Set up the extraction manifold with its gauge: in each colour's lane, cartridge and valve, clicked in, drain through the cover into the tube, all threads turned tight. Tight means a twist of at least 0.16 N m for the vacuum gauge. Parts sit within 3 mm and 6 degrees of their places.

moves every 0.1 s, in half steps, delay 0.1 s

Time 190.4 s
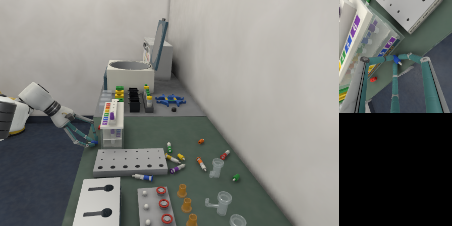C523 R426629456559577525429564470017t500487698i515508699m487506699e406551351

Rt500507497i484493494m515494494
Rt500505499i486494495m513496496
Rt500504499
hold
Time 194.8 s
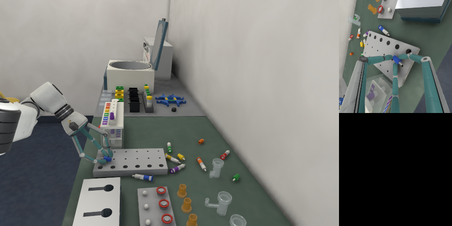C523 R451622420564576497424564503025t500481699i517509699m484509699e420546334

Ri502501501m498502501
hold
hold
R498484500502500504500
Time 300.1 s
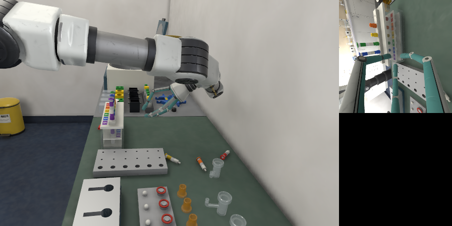C523 R485596465426567497560564451032t500478700i520511700m481511700e510522385

R615530432463538440500
R613530432467540439500
R613530432469544439500e503438472
R611532432474546437500
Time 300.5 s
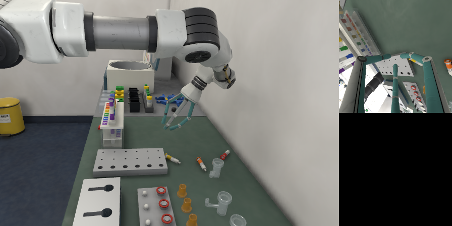C523 R507604454453588494562528426032t500478700i520511700m481511700e512506379

R611534432480546438500
R608534434486546438500
R598536441491542445500
R579540451494536455500
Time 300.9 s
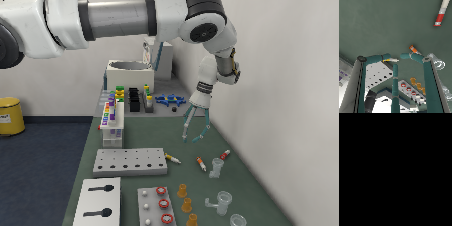C523 R529611442486599491543498410032t500478700i520511700m481511700e512495375

R553548465497526468500
R530548481
R511542491499506492500
R502524496
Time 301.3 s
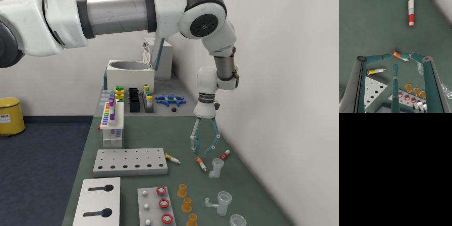C523 R539618437502599490528490405032t500478700i520511700m481511700e511492375

hold
hold
hold
R496496498
hold
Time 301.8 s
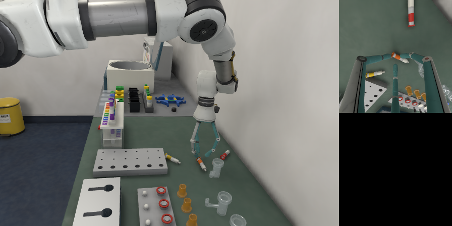C523 R540622436503599490528489404032t500478700i520511700m481511700e512495376

hold
R498512498502500498500
R498530498
R496542498
R498538498502500500500
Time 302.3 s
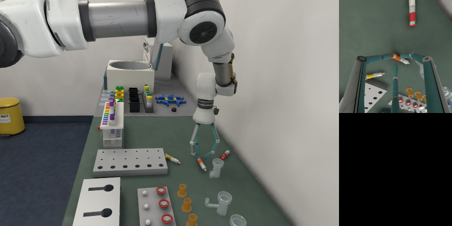C523 R540625436503599490527490404032t500478700i520511700m481511700e512496376

R496524498
R498510496
hold
R498498498
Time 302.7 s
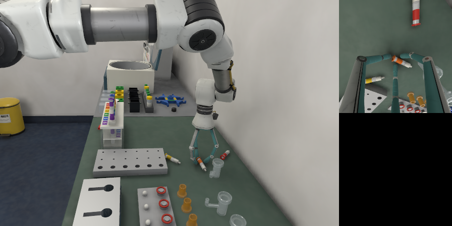C523 R540629436503600491527490404032t500478700i520511700m481511700e512499377

hold
Rt500506500i495497500m506497500
Rt500511500i490494500m511494500
Rt500511500i489494500
Rt500504499i495497498m505497498
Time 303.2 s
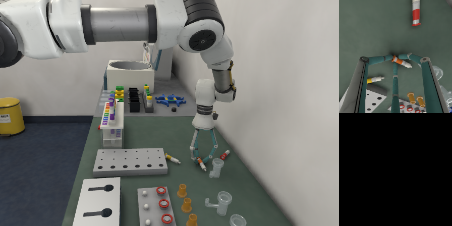C523 R540630437503600491528490404016t500486700i514508700m488507700e512499377

Rt500506497i491495495m510494495
Rt500510495i484491493m517491492
Rt500511496i483491494m517491493
Rt500509497i483492494
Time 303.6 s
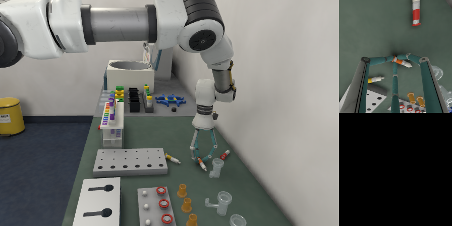C523 R540630437503600491528490404011t500490697i512505699m489505699e512499377

Rt500504499i489496496m512495496
hold
Ri489497496
hold
R496486498
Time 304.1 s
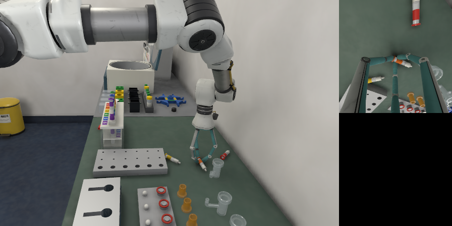C523 R540629437503600491528490404011t500490698i512505699m489505699e512499377

R496464500500498500500
R483440507501494508500
R462426521504488518500
R434424536507480533500
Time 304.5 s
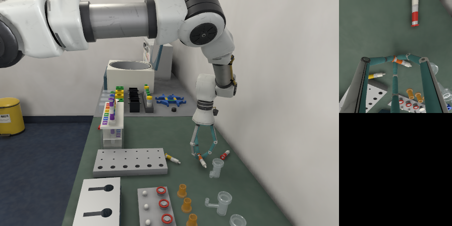C523 R538623437501600491530491405011t500490698i512506699m489505699e512496377

R411428550512470543500
R394430561516464550500
R386434566519464554500i487496495m514495495
R383434568523464554500i488497496m513496495
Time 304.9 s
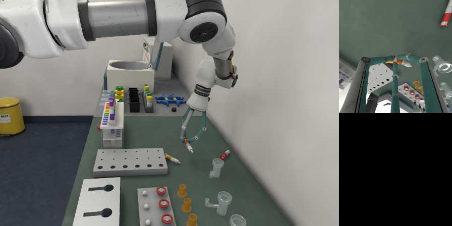C523 R522611447477597496546507412011t500490698i512506699m489505699e512495375

R384436566525466555500i487497496m514495495
R384436566529466553500t500506499i485495495m515494494
R384436566531468553500t500505498i485495494
R382436566535470551500t500506498i484494494m517493493
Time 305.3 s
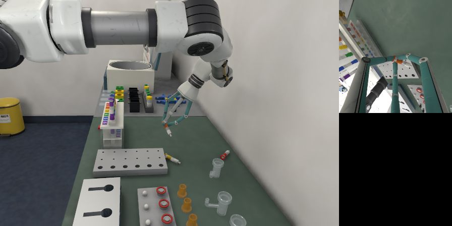C523 R500600459448585502557537426010t500491698i511506699m489506699e512502376

R384438564537472552500
R382438566542474550500
R382440566542478550500i484495494
R380442565544480550500
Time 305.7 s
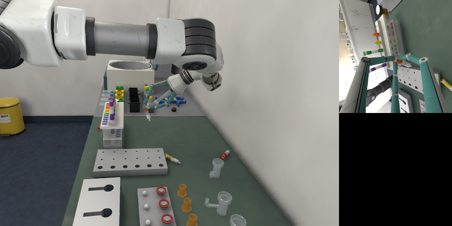C523 R478588472424564508552568448010t500491698i511506699m489505699e512511381

R380442563546484550500
R382444564548486549500
R386446560546490544500
R401454553541494538500
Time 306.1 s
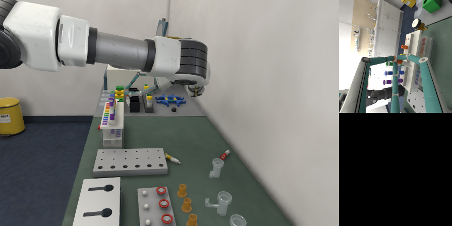C523 R459578482409540512535589471010t500491698i511506699m489505699e510523387

R418468541533498531500
R443488527524500522500t500505499m517494494
R465514513513500513500
R484524505
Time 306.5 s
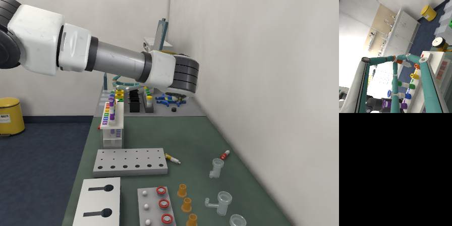C523 R443571491403517516516598493010t500491698i511506699m489506699e506533391

R492518499502500502500
hold
Rm518495493
hold
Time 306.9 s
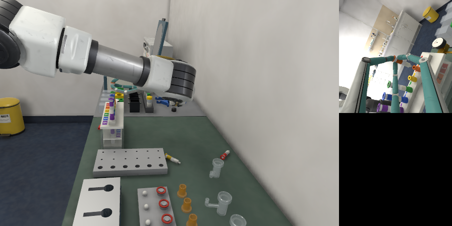C523 R441574492402515516514599494010t500491698i511506699m489506699e504537393

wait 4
R498498498
hold
Rt500504499i483495494m518494493
hold
R498496496
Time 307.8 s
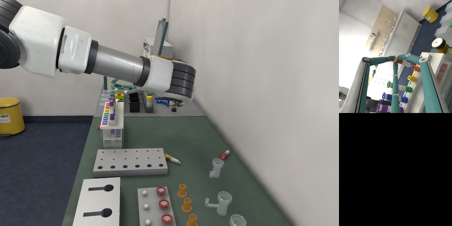C523 R441574492402515516514599494010t500491698i511506699m490506699e504537393

R498496496500500498500
R500496496501500494500
R500496496503500492500
hold
hold
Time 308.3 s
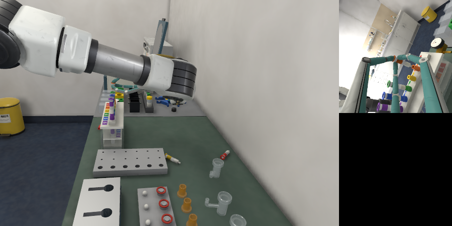C523 R442574492403518516517598495010t500491698i511506699m490506699e505536393

hold
hold
Ri482496493m518493493
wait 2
R496504498
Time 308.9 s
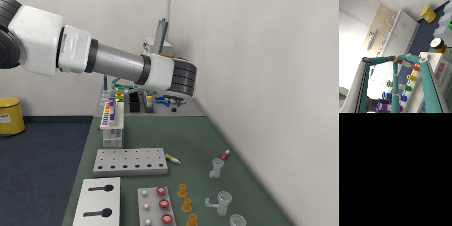C523 R442574492403518516518598495010t500491698i511507699m489506699e505535392

R496510498
R498516496
R498516496
R498510496
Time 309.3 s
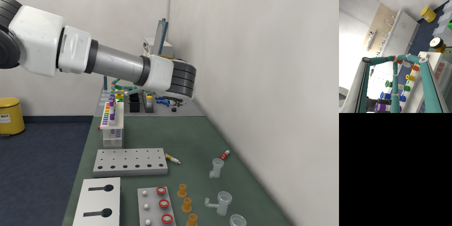C523 R442576492403518516517598495010t500491698i511507699m489506699e504537393

Rt500506498i482495493m521494492
hold
Rm520495492
hold
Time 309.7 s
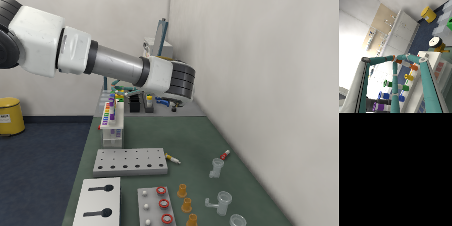C523 R442577492403518516517598496010t500489699i511505698m490504699e504537393

R498504496t500510496i478494491m524493490
R498510496t500520492i467488484m534487483
R498518496t500523490i464486481m538485480e495506510
R498524498e491512511
R498528498498500498500
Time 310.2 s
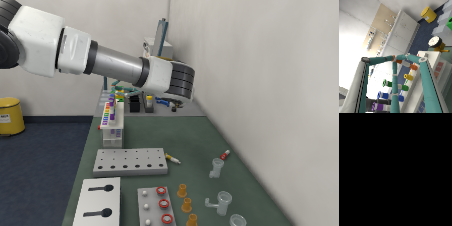C523 R442578492403517516517599496009t500489698i510503697m490503698e504538393

R498526496i465488483
hold
R498516496
hold
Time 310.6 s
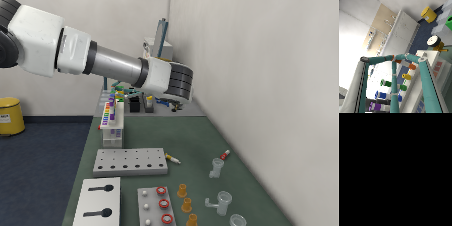C523 R442579492403517516516599496009t500487698i510501697m490501698e503539394

hold
R498522496t500531487i461487480m543486476
R498528496t500532486i459487479m544485475
R498530496t500535484i461482478m541482476
Rm541482476
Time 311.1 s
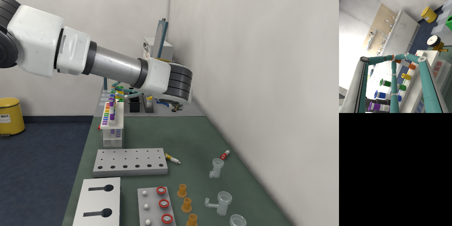C523 R442580492403516516516599496010t500486698i510500697m490499697e503539394

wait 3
Rt500532487i467490484m534490483
Rt500527490i473493488m529493487
Rt500524491i476495490m525495489
Rt500518494i483496494m518496493
Rt500507498i494499498m506499498
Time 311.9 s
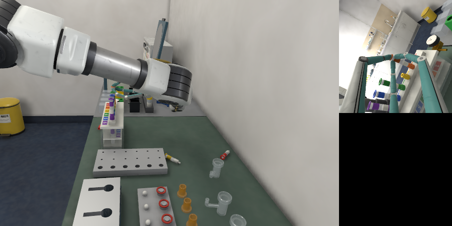C523 R442581492403516516516599496013t500483699i510497696m490496697e503540394

Rt500501500i500501500m500501500
Rt500501500i501502500m499502500
Rt500502499i501503500m499503500
Rt500504499i502502500m498502500
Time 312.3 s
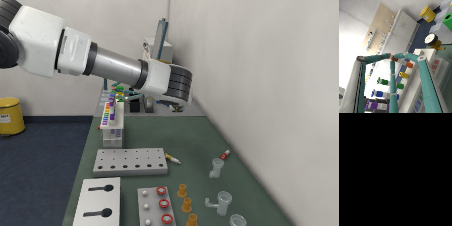C523 R442582492403517516517598495020t500475700i511497696m489496697e503540394

R492504497t500504498i504503500m496503500
R492494495t500503499i507509502m492509502
R494482495t500503499i506510502m494511502
R496470496i504509502m496509501
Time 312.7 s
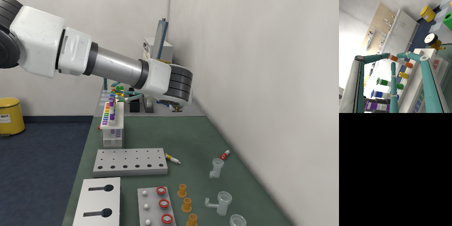C523 R442582492403518516517598495028t500474699i517504698m483503698e503540394

R496466496m498505501
R496472496i501503501
hold
R498492498t500502500m500501500
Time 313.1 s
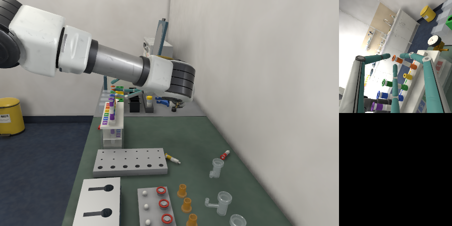C523 R442578492403518516518598495034t500476699i519511699m480510699e504537393

hold
hold
R517488493
R535478491
R547462488500500498500
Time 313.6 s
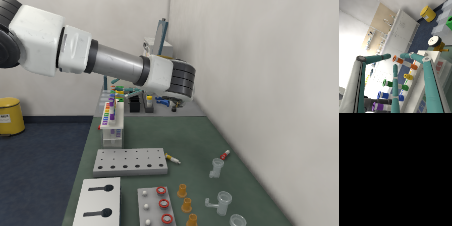C523 R442577492403518516518598495033t500478699i520511699m480511699e504537393

R546454484500500496500t500501500i498499500m502499500
R545466474499498488500t500507500i493496500m507496500
R550490460498498476500t500511500i490494500m510494500
R562518441497498462500t500511500i491495500m510495500
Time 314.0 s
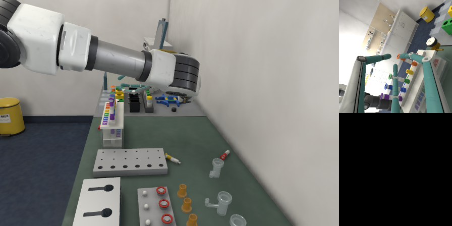C523 R451571490404521516520598495027t500480699i517510699m483510699e507531391

R573534426496500451500t500505498i492496497m508496497
R582544415495500443500t500500501i499499500m501500500
R587550409496498437500t500503499i495497498m505497498
R589554408494496435500t500513496i484491494m516491494
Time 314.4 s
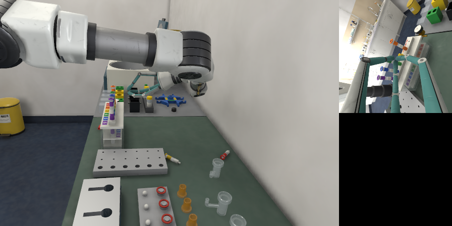C523 R464578479412545515545589493005t500489698i507504698m493504698e511515383

R589556408494496435500t500500501i501501501m499500501e500400454
R589556410494496435500t500500501i499500500m501500500
R587556409492496435500t500498502i503502502m497502502
R587556409492496435500
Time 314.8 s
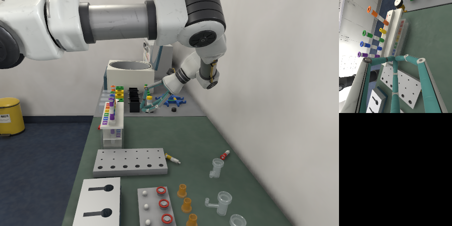C523 R481591463436576512575565491002t500492699i506503698m494503698e512495374

R587558409492496435500t500499500
R585560409492496435500
R582560413492494437500
R569562426493496447500
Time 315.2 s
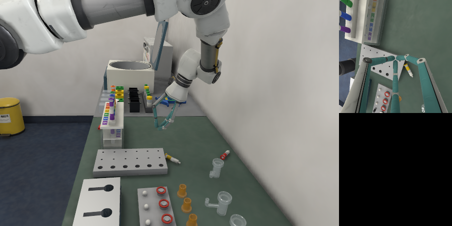C523 R499603447469595507594532490005t500491699i508504700m492504700e509480370

R551562442494496459500
R531560465496498476500
R514552481
R503534494498500496500
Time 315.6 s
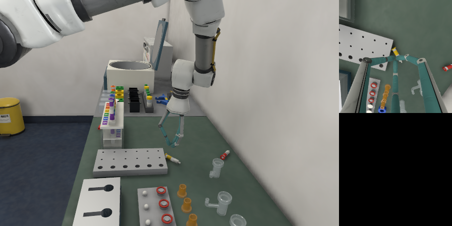C523 R511614436495600503600505492005t500491699i508504700m492504700e506475374

hold
hold
hold
hold
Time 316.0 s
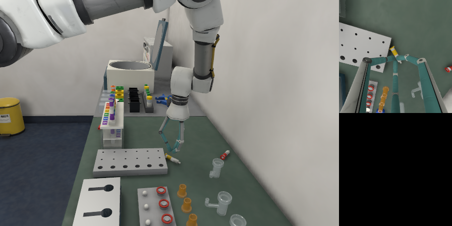C523 R512619436497600502600503492005t500491699i508504700m492504700e507477376

hold
hold
R498512496
R498526496
R498534496
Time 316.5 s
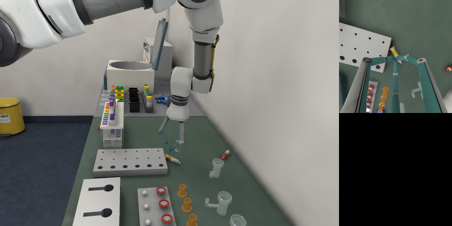C523 R512619436497600502600503492005t500491699i508504700m492504700e507478376

R498534498
R498530498
R498526498
hold
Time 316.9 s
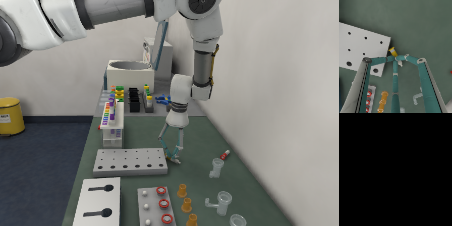C523 R512626435497600502600503492005t500491699i508504700m492504700e508482377

R498508498m500501500
R509508491
R520508484i501501500
R528506476m500502501
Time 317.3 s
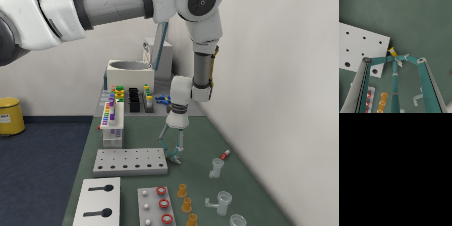C523 R512627435497600502600503492005t500491699i508503699m492503699e509484377

R530506475500500500500t500500501
R533502473t500503499i494498498m504500499
R533500473t500507497i488496496m510496496
R532500475
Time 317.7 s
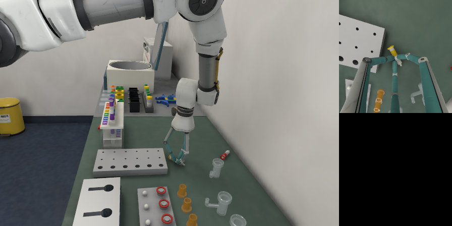C523 R517628432497600502600504492009t500490700i512504700m491503700e509484375

R528500476
R518502484
R509500491t500504499m506499498
R502498496t500501499i492497497m503501499
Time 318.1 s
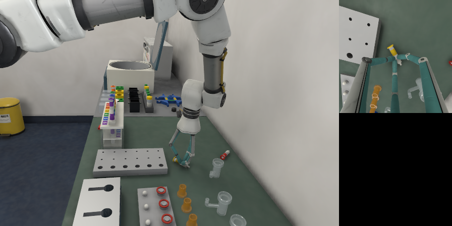C523 R522627428497600502600503492004t500493698i512505699m494501698e509483373

R498496498t500497501i497500499m498504501
R498496498t500494501i501502500m494506501
R498494498t500494502m494506502
R498484498t500491501i508506501m490508501
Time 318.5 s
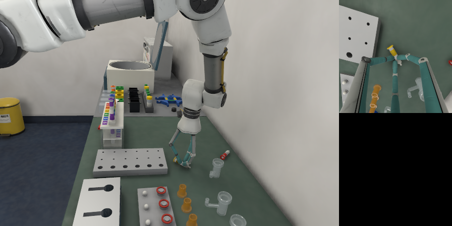C523 R523627428497600502600503492011t500488699i511506699m490505699e509483373

R498470498t500491500i509506500m491506500
R496462498i506504500
R496464498t500497500m498501500
R496476498
